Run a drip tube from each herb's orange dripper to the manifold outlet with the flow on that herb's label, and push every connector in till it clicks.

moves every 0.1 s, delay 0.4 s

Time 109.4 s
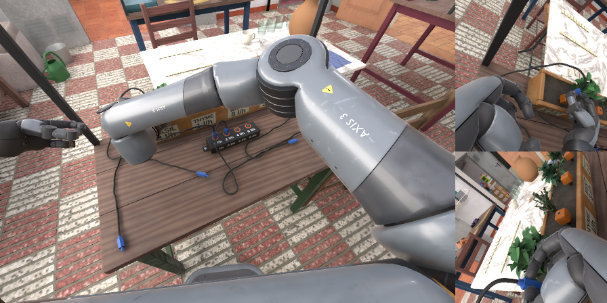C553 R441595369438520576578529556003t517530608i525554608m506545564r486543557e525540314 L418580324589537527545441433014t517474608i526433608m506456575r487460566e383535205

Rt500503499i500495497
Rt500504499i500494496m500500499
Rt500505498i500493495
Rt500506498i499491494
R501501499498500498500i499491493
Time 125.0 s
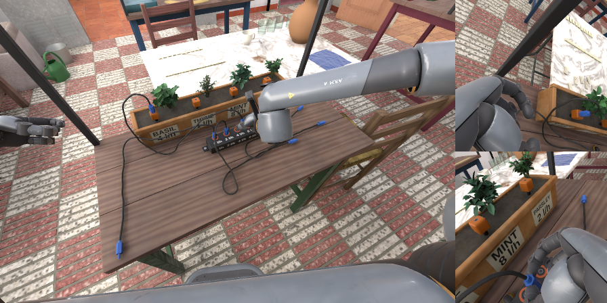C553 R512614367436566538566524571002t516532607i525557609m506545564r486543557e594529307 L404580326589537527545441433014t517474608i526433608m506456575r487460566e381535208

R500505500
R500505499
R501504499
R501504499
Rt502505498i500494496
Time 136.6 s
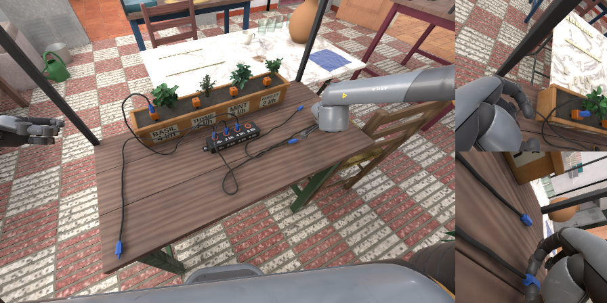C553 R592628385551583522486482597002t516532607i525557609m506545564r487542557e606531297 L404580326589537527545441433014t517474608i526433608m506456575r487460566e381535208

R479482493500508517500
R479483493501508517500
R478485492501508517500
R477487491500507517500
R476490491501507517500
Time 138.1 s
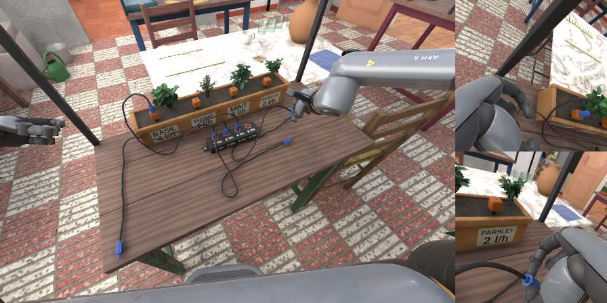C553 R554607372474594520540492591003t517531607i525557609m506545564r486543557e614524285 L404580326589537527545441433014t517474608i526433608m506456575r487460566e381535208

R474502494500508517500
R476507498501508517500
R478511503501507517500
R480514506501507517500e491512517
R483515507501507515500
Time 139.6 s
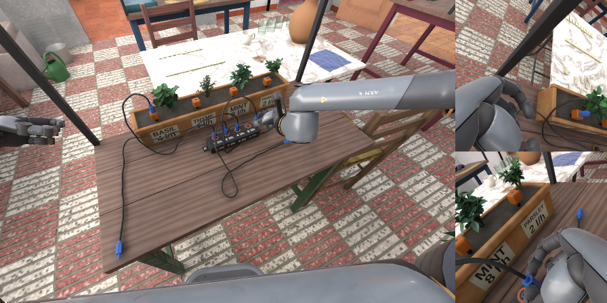C553 R525613370429559537561525576003t517531607i525557609m506545564r486543557e609535296 L404580326589537527545441433014t517474608i526433608m506456575r487460566e381535208

R489506507498500498500
R486507510498500498500
R487508508498500498500
R491507505
R496506502
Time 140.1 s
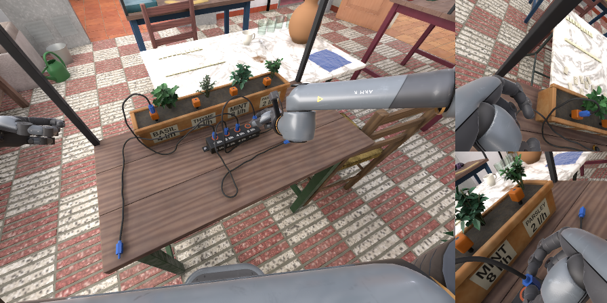C553 R523614372429560537561525575003t517531607i525557609m506545564r486543557e607535297 L404580326589537527545441433014t517474608i526433608m506456575r487460566e381535208

R500505501
R501505500
R500505499
R500503499
R501503499t500504499i499495497
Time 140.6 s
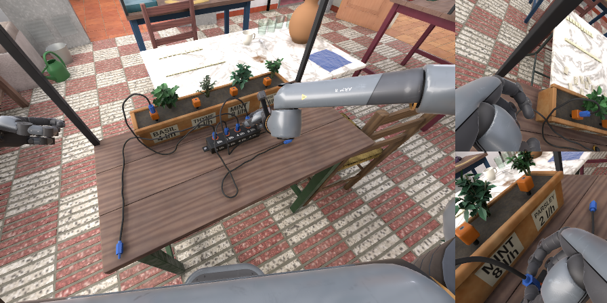C553 R519618375431563535561526575003t517531607i525557609m506545564r486543557e602538303 L404580326589537527545441433014t517474608i526433608m506456575r487460566e381535208

R501503500t500505498i499494496m500500499r500500499
Rt500506498i499493496
Rt501507498
Rt501508497i500492495
R501502499499500499500t501511496i499490494
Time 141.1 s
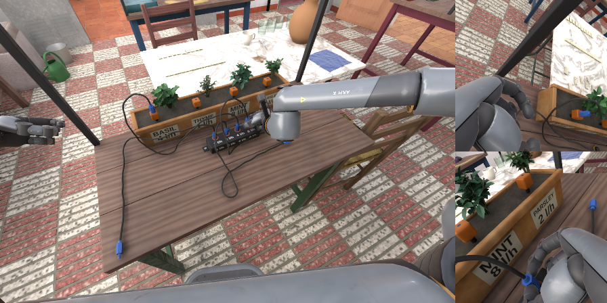C553 R519619375431563536561525575003t517531607i525557609m506545564r486543557e602539303 L404580326589537527545441433014t517474608i526433608m506456575r487460566e381535208

R501503499498500497500t502516493i499485490
R502503499497501495500t503517493
R503504499496501492500t503518492i499483489
R504506499495500491500
R505507498495500491500
R506508498495500491500
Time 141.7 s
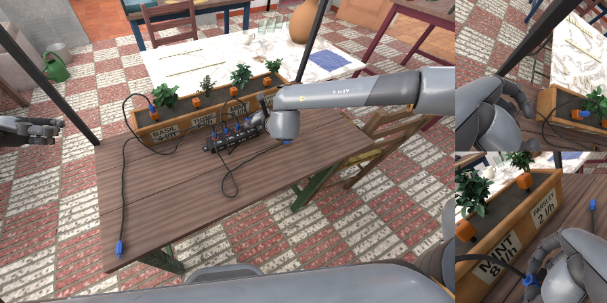C553 R519619375432564535562525575002t516532607i525556609m506545563r486543556e601538304 L404580326589537527545441433014t517474608i526433608m506456575r487460566e381535208

R506510498495500492500
R506511499496501494500
R506514499 L502500501
R505517499 L502500502
R505518499
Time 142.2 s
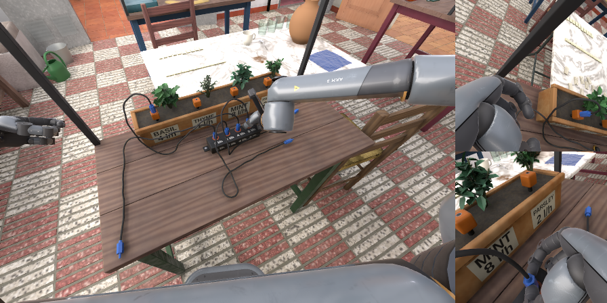C553 R519620374442576530565521573002t516532607i525556609m506545563r486543556e598535306 L404580326589537527545441433014t517474608i526433608m506456575r487460566e382535208

R505518499498500498500e495503504
L500500502
hold
hold
hold
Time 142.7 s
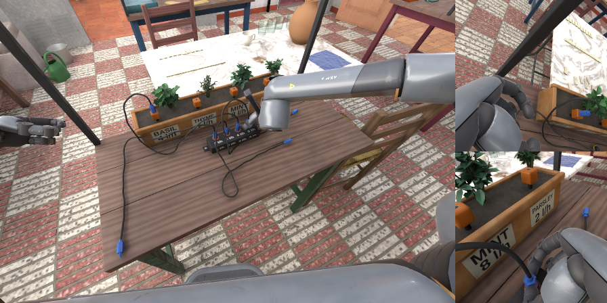C553 R520623375446579528567520572003t517531607i525556608m506545563r486543556e596536309 L404580326589537527545441433014t517474608i526433608m506456575r487460566e382535209

R503509500
R503505500
R502501500
R502498500
R502498500
hold
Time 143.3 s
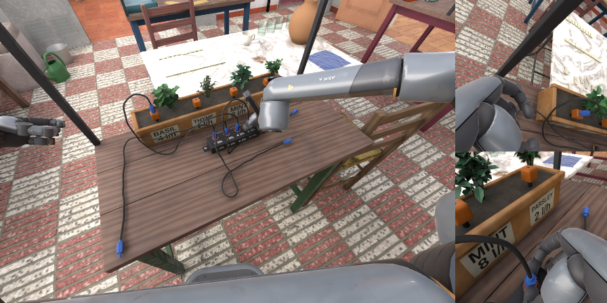C553 R520623375446580528566519572003t517531607i525556608m506545563r486543556e595535309 L404580326589537527545441433014t517474608i526433608m506456575r487460566e382535209

hold
Rt502510496i499491495 L501500500
Rt500499500i500499500
Ri500501500
Rt500498500i500502500
Rt500498499i500503499
Rt500497499i500503499
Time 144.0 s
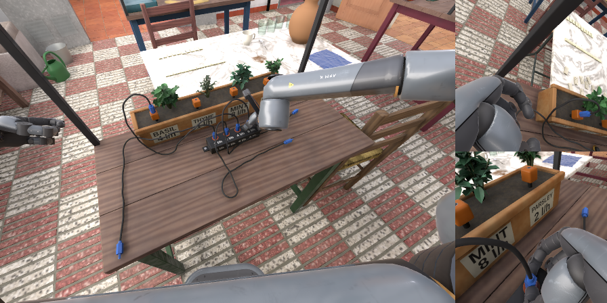C553 R520622374447580527567520572002t516531607i525556609m506545563r486543556e595535308 L404580326589537527545441433014t517474608i526433608m506456575r487460566e382535208

Rt501493500i501510500m500499504r500499504
R500499500i501508500m500500506r500499505
Rt501498500m500501507r500499505
Rt501502500m500500506r500499505
Rm500499505r500499505
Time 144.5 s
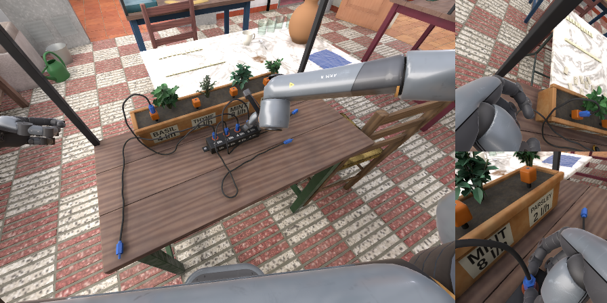C553 R520622374447580527567520572008t516528607i525559609m506545563r486543556e595535308 L404580326589537527545441433014t517474608i526433608m506456575r487460566e381535208

Rm500499504r500499504
R503498498t500501500
R507495496
R511492494
R515489493500499499500
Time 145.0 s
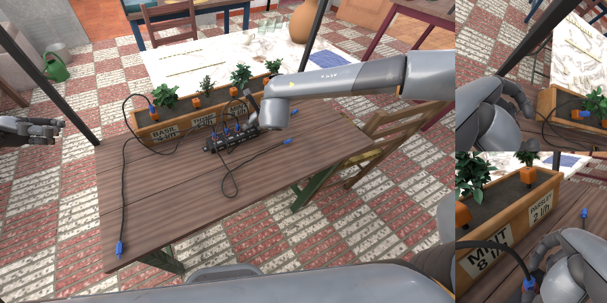C553 R520622374447580527567520572014t517524608i526567609m506544573r487541564e595534308 L404580326589537527545441433014t517474608i526433608m506456575r487460566e381535208

R519486494501497496500
R520484496501494493500
R519481500501491490500
R518480503501490488500
R517479505502489486500
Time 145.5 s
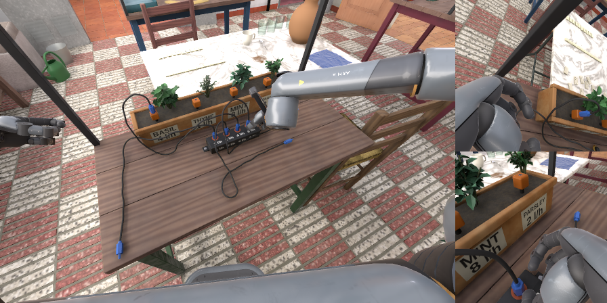C553 R525618372447581527567519572013t517525608i526567609m506544575r487540566e599532304 L404580326589537527545441433014t517474608i526433608m506456575r487460566e381535208

R516479505502488486500
R517479505502488486500
R518480506502488486500
R517483507502488485500
R516489510502488485500
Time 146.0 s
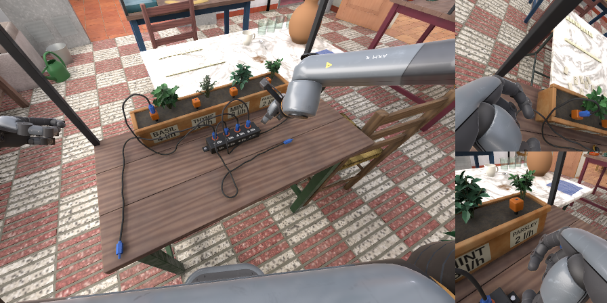C553 R535608372460589522556505583013t517525608i526567609m506544575r487540566e606525296 L404580326589537527545441433014t517474608i526433608m506456575r487460566e381535208

R517496514502488486500
R517502516502488486500
R517506518502488486500
R517509519502488486500e494500507
R517509519502489486500e493498507
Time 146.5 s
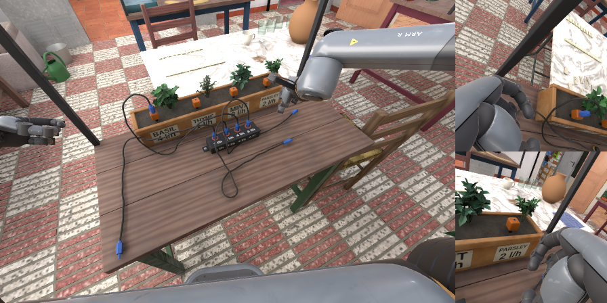C553 R545599376481596519534488593013t517525608i526567609m506544575r487540566e608521291 L404580326589537527545441433014t517474608i526433608m506456575r487460566e381535208

R517508519502489486500
R517508519502488486500
R516509518502488486500
R516510517502488486500
R515512516502488486500
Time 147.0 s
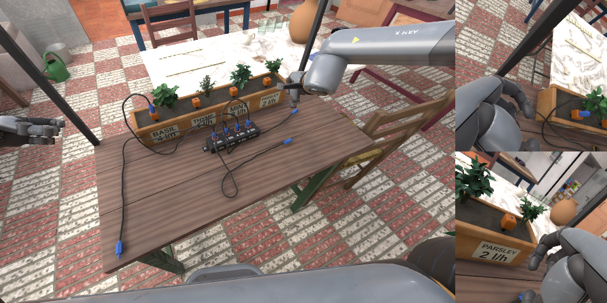C553 R555602386503598521508479597013t517525608i526567609m506544575r487540566e606521293 L404580326589537527545441433014t517474608i526433608m506456575r487460566e381535208

R514516514503488486500
R511519511503488486500
R510520508502489487500
R508520506502490488500
R506517504502492490500
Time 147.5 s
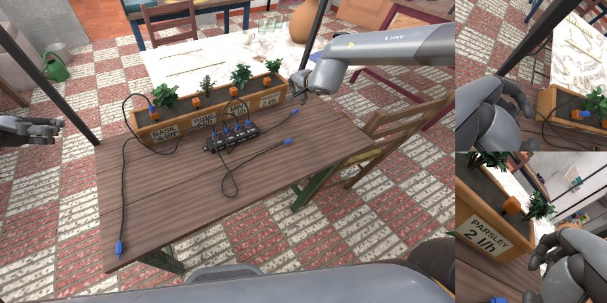C553 R565607396524593528479477595013t517525608i526567609m506544575r487540566e603523297 L404580326589537527545441433014t517474608i526433608m506456575r487460566e381535208

R504511503501494494500
R502506501500497497500
hold
R500500500
hold
